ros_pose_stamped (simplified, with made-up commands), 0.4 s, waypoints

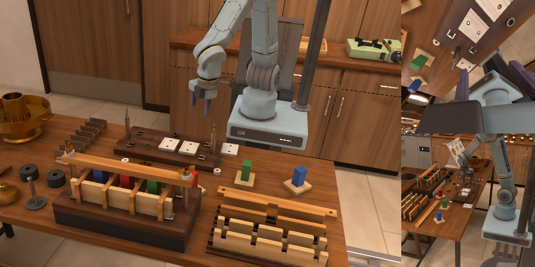R 409 -155 180, -1 0 -100, -63 -78 0, 67. Base. Camera 1417 53 704, -84 -18 -51, -24 97 5
pose: {position: {x: 0.4086, y: -0.1546, z: 0.1797}, orientation: {x: 0.942, y: -0.335, z: -0.003, w: 0.001}}
gripper: {position: 0.0668}
base: {forward: 0.0000, left: 0.0000, turn_left: 0.000}

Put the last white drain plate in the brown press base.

pose: {position: {x: 0.3956, y: -0.0882, z: 0.1534}, orientation: {x: 0.865, y: -0.501, z: -0.001, w: 0.001}}
gripper: {position: 0.0698}
